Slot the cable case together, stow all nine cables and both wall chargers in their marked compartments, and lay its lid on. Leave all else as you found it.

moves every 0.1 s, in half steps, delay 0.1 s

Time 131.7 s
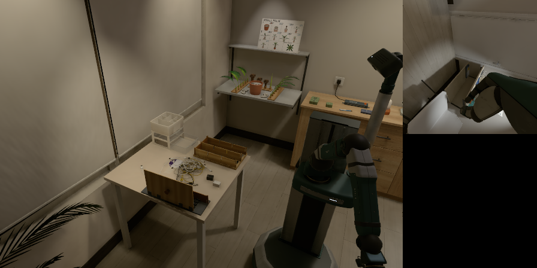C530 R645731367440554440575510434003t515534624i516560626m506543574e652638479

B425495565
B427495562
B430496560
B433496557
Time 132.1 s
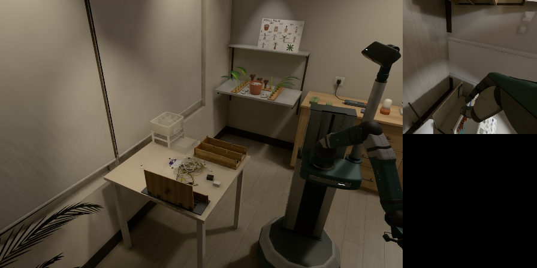C530 R700730398454554429587510451003t515534624i516560626m506543574e686638513

B436496555
R500500500 B440496552
B444497547
B448497543
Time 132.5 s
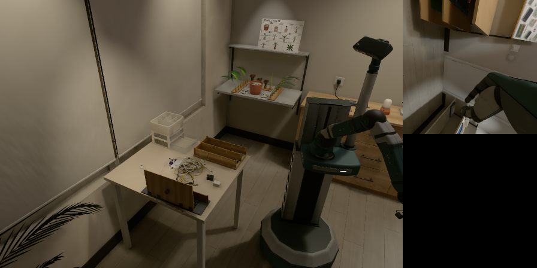C530 R731730425464554424593510464003t515534624i516560626m506543574e700638533

R498500500 B453498539
B459498534
B464498529
B469499525
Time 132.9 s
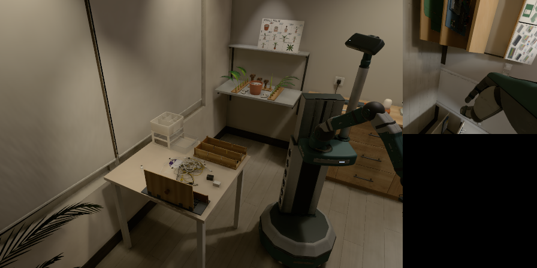C530 R756730452474554420597510476003t515534624i516560626m506543574e713638559

R500500500 B475499518
R497500497 B482499513
B488499509
hold
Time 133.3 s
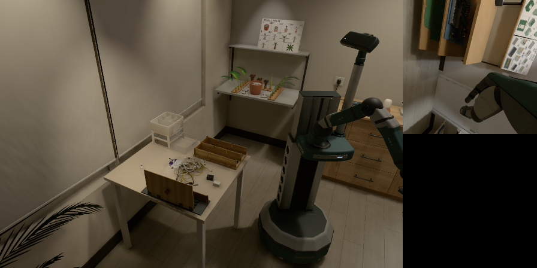C530 R764730463478554419597510480003t515534624i516560626m506543574e716638567

B499499500
B501499496
B501499490
B502499483
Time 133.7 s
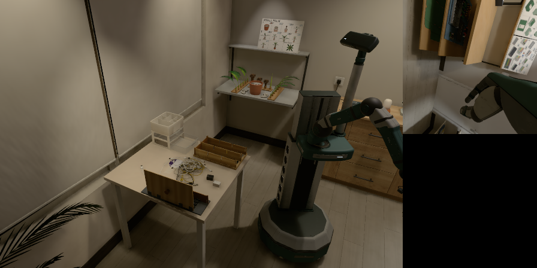C530 R762730463477554419597510479003t515534624i516560626m506543574e716638569

B503499476
R499502498 B504499470
B504499464
R498500500 B504499459
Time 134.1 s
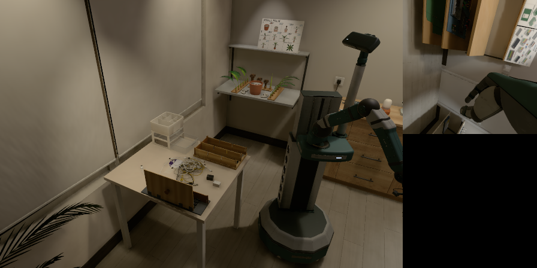C530 R748730456471554421595510471003t515534624i516560626m506543574e711638566

R498500500500500500500 B504499453
B505499447
R498500500 B506499441
B507499437
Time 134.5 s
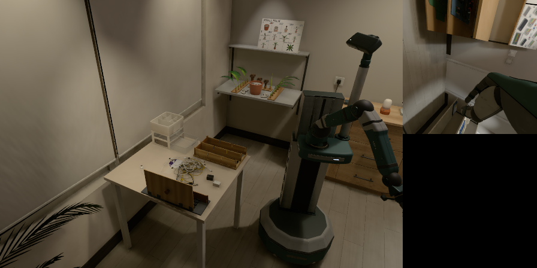C530 R722730447460554426590510458003t515534624i516560626m506543574e701638561

B507499433
B507499429
R498500500 B507499426
B507499422
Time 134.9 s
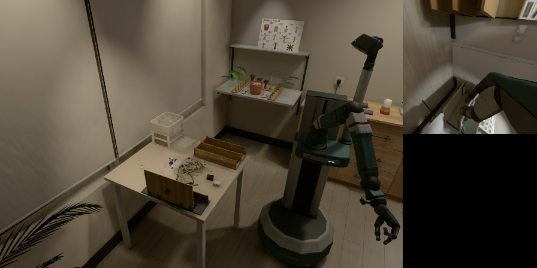C530 R678730441444554437578510439003t515534624i516560626m506543574e682638557

B507498418
B508498416
R498498501 B508498414
B508498414
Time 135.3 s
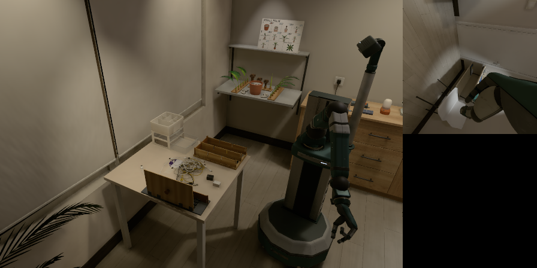C530 R636730445432554450564510424003t515534624i516560626m506543574e667638556

B508498412
B509498411
B509498409
B509498411
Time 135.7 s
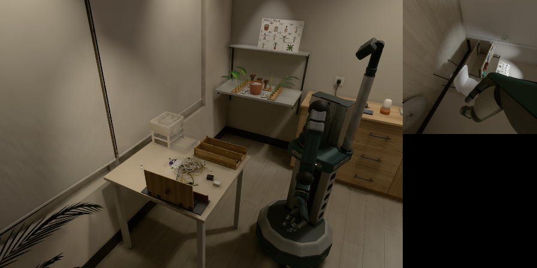C530 R589730460421554469542510410003t515534624i516560626m506543574e647638561

B508498411
B508498412
B508498412
B508498414
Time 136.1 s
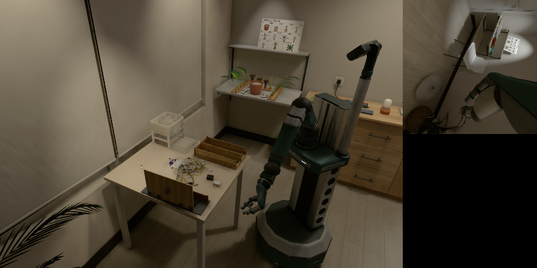C530 R542730492416554493515510402003t515534624i516560626m506543574e624638573

B508498418
B507497420
B507497423
B506497426
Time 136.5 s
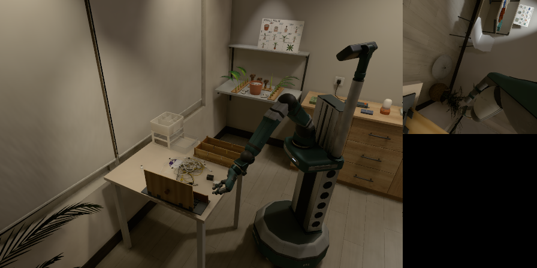C530 R512730526417554513492510401003t515534624i516560626m506543574e610638586

R502500501 B506497430
B506497435
B505497440
B504497445
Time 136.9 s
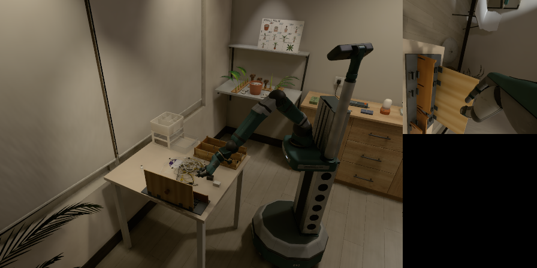C530 R493731559420554528473510404003t515534624i516560626m506543574e602638599

B503497448
R500498500 B503497452
B502497458
B502497464
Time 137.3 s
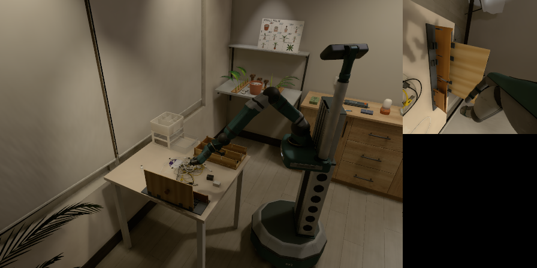C530 R484730583425554538460510409003t515534624i516560626m506543574e597638609

B501497470
R500500500 B500497476
B500497482
R502500496 B500497488
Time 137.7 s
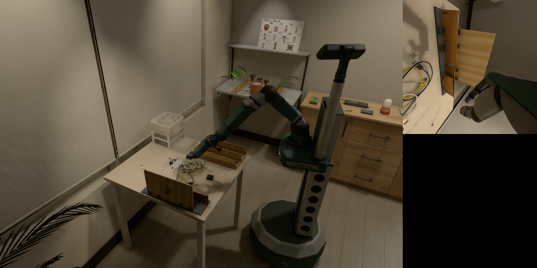C530 R482730595428554543455510411003t515534624i516560626m506543574e596638613

hold
hold
hold
hold
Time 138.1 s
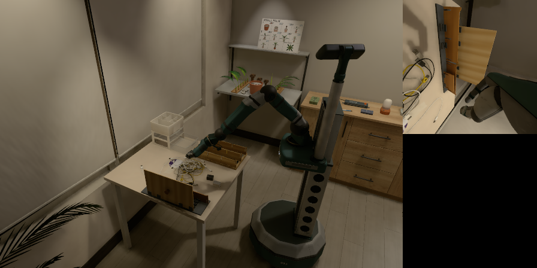C530 R481730597428554544454510412003t515534624i516560626m506543574e595638614

hold
hold
R468518487 B500500500
R439536474500498500500
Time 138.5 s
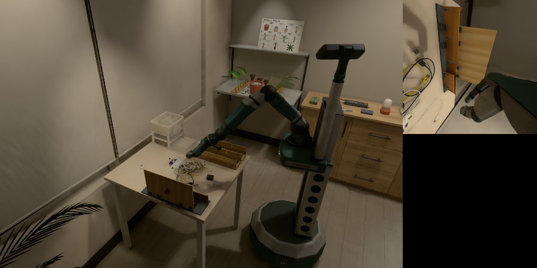C530 R479731597428554544454510412003t515534624i516560626m506543574e594640614

R421548468
R421546466500498500500
R425544466500498500500
R423546464500498500500
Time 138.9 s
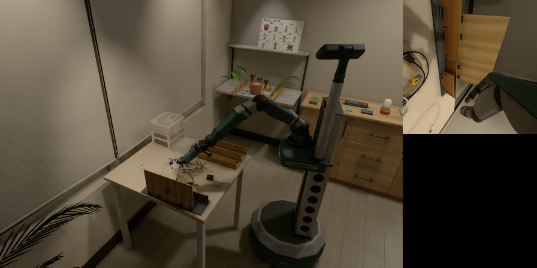C530 R465740591428554543455510411003t515534624i516560626m506543574e585651611

R423546464500498500500
R429542466
R455526477
R482510488
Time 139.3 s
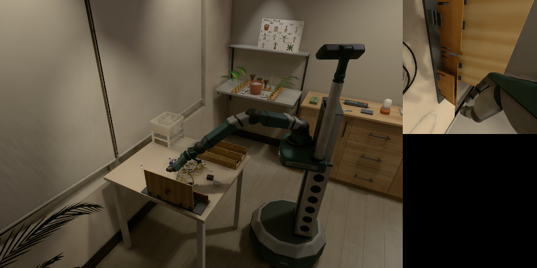C530 R449749585428555542456510411003t515534624i516560626m506543574e575674607

hold
hold
R500500498500500500500
hold
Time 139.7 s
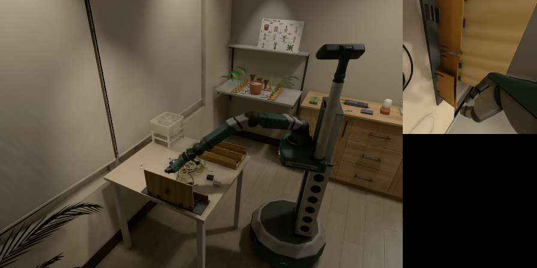C530 R449749584428555542456510411003t515534624i516560626m506543574e575675607

R494512496502498504500
R480538491506494510500
R476554489506494512500
R486548494
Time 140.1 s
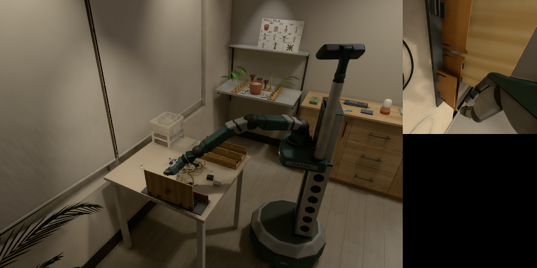C530 R447754583424551541458511410003t515534624i516560626m506543574e573679607

R496534498
R500526500
R500524500
R500520500
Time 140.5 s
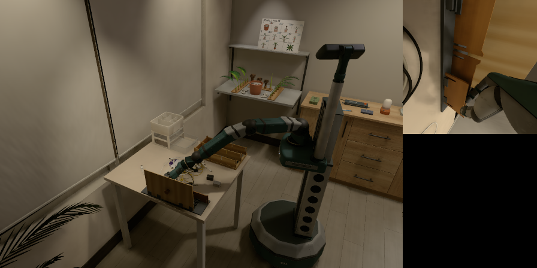C530 R445761582423549541458510410003t515534624i516560626m506543574e572688606

R502520500
hold
hold
hold
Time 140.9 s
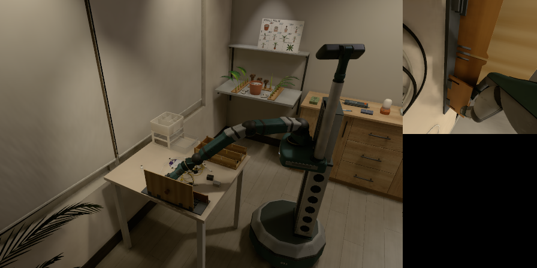C530 R445763582423549541458509410002t515534624i516558625m506543574e572690606

R498506500t500505500i500496500
R498506498500500496500
R496506498t500505500i500496500
R498506498500500496500t500501500i500498500
Rt501504498i501496498
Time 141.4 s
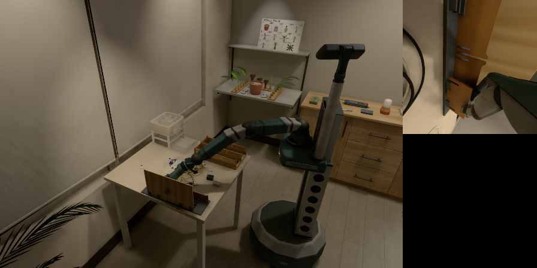C530 R445763581424550541458510410000t515537625i516554626m506543574e572691606

R498506500500500498500t501508497i501493497m500500497
Rt501511496i501492497
R498504502m500500497
R500494502m500500497
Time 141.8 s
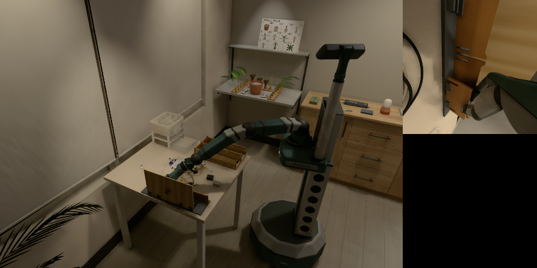C530 R445763581424551541458510410000t515537624i517552625m506543572e572692606

R500484504m500500497
R498474504m500500497
R500468506t501507498i501496498m500500497
R502456508t500504499i500498499m500500497
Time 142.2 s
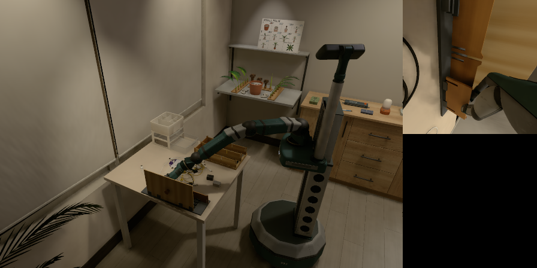C530 R445760581424551541458510410000t515538624i516553625m507544568e572688606

R506446512500502500500t501503499m500501498
R507434520m500501500
R511426526500504500500m500500501
R513422526
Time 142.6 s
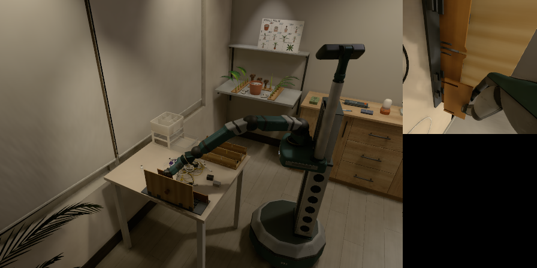C530 R446750583425551541457510410000t515538624i516554625m507544566e573680607

R511428524500504498500t501504499i501496499
R508454516
hold
hold
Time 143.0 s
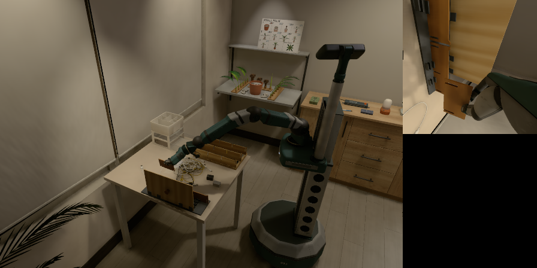C530 R448736588426551543456510411000t515538624i517554625m507544566e577667609

hold
R500500502
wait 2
R500500502
hold
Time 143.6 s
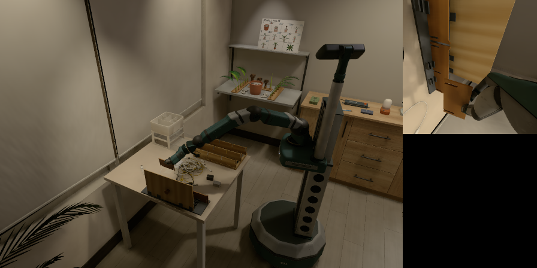C530 R448737588426552543455510411000t515538624i517553625m507544566e577667609

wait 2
R540480507
R580460514
R600444519t502504499
R598448519500500500500t502505499i500495498
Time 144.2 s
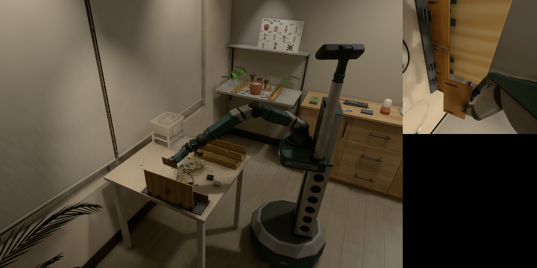C530 R459731590426551543456510411000t515538624i517553625m507544566e585652611

R594452518t502506498i501494497m500500499
R588454518t502507498i501493497m500501498
R556470513t502509497i501493497
R520490507i501491497m500501498
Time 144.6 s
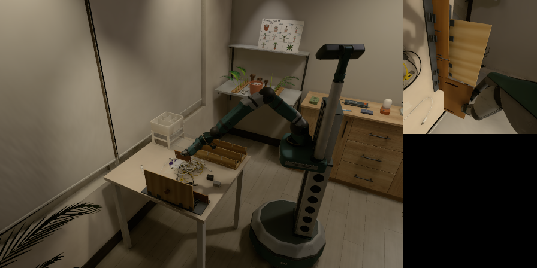C530 R475723593425551542456510411000t516538624i517553625m507544565e595639613

Rt501508498i501493498m500500498
R500500502t501504499i500496499m500500499
Rt501503499i500497499m500499501
Rm500499502 B499500504
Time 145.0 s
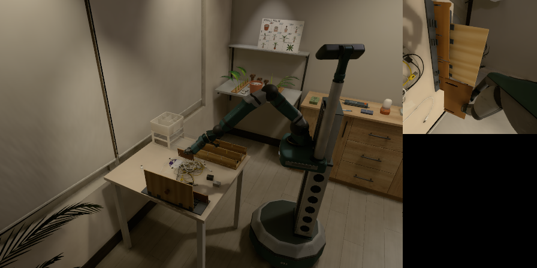C530 R478722593426551543456510411000t515538624i516553625m507545563e597637613

Rm500499502 B497500510
Rm500500502 B496500518
B494500525
B492500532
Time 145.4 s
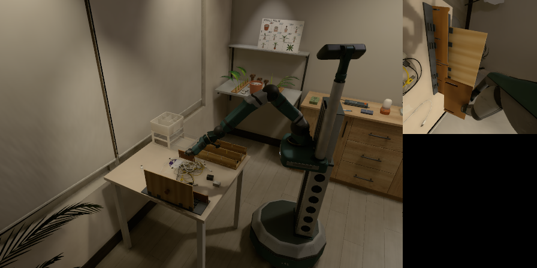C530 R480722588425552541458510410000t515538624i516553625m507544566e598637611

R500500498 B490500539
B488500546
R500500498500500500500 B486499552
B485499558
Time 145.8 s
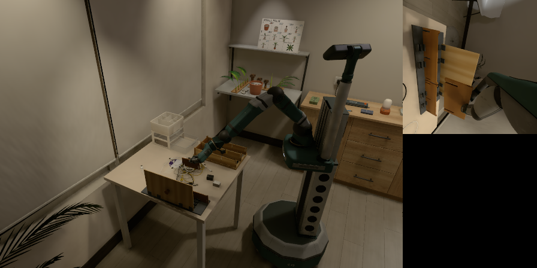C530 R488722567421552532468510406000t515538624i516553625m507544566e604637603

R502498498 B484499563
B483499567
B481499573
R503498499 B480499577
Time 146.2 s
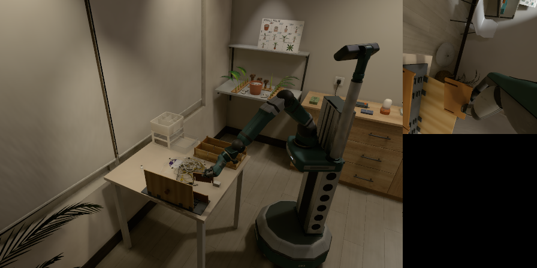C530 R507722534416552517486510402000t515538624i516553625m507544566e615637590

B479498581
B479498584
B478498585
B477498587
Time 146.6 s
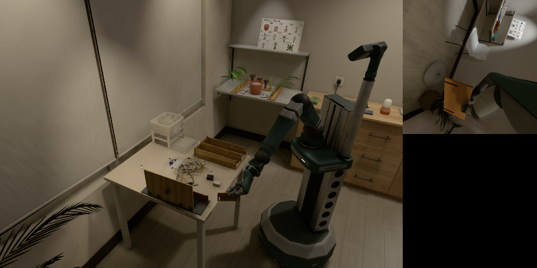C530 R545722493415552495512510401000t515538624i516553625m507544566e637637574

B477498588
B478498588
B478498588
B478498587
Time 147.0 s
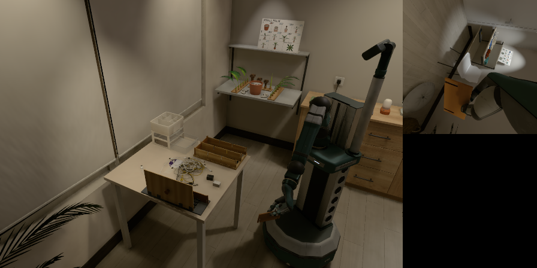C530 R591722465419552474536510407000t515538624i516553625m507544566e659637566

B477498586
B478498584
B479498581
B480498578
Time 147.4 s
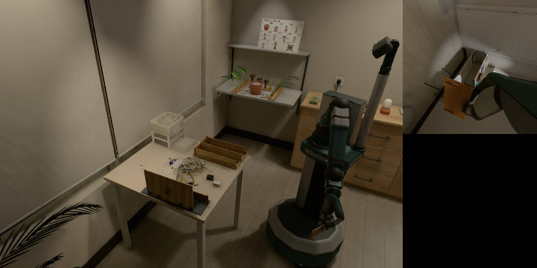C530 R635722451426552457555510417000t515538624i516553625m507544566e677637564

B481498574
B483498569
B484498564
Rt501504499 B485499559
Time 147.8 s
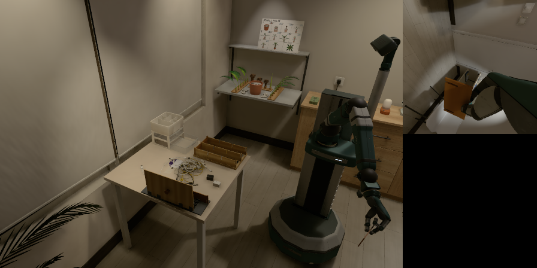C530 R681722446437552442572510431000t515538624i516553625m507544566e697637566

R500500500 B486499553
B488499547
R498500500 B490499541
B492499535
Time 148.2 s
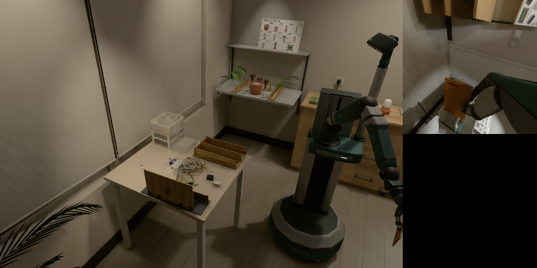C530 R713722449447552433582510443000t515538624i516553625m507544566e711637570

B493499528
B495499520
R498500500 B497499512
hold
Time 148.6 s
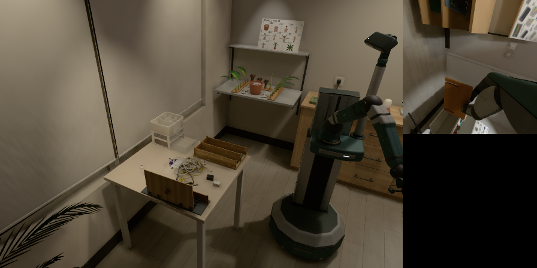C530 R730722452453552429586510450000t515538624i516553625m507544566e718637573

B504499500
R500500500 B510499496
B516499495
B522499494
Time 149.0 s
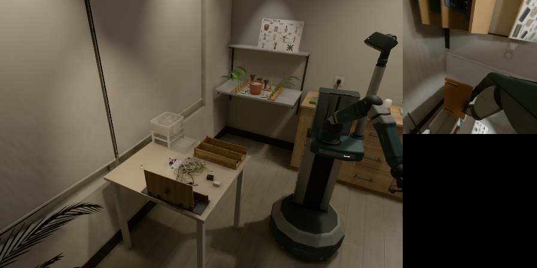C530 R727722450452551429586510449000t515538624i516553625m507544566e716637570

B528499491
B534499489
B540499487
B546499485
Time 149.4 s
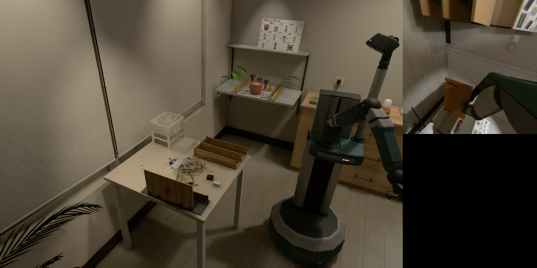C530 R716722440449551431583510446000t515538624i516553625m507544566e710637561

B551499482
B555499479
R498500500 B559499476
B563499474
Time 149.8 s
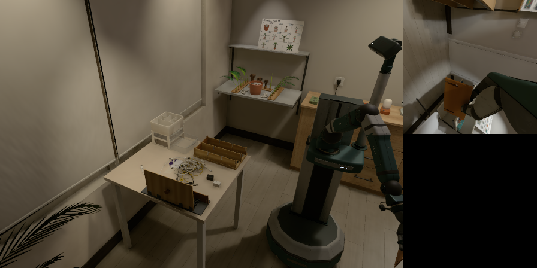C530 R691722419444551435579510440000t515538624i516553625m507544566e692637537

R496500499 B567499471
B570499469
B572499467
B574499465
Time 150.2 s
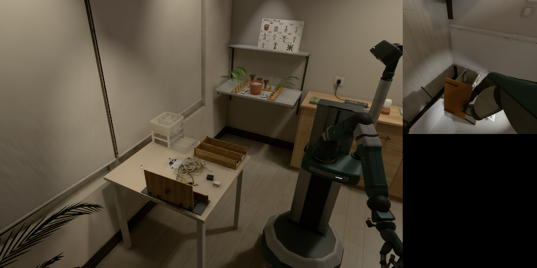C530 R659722397438552441573510433000t515538624i516553625m507544566e670637514

B576498462
B578498461
B578498461
B577498461
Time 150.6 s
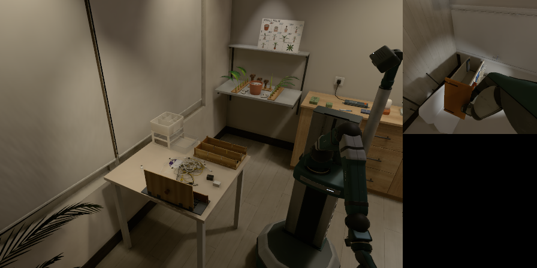C530 R620722375432552448566510425000t515538624i516553625m507544566e643637490

B577498460
B576498461
B574498462
B572498463
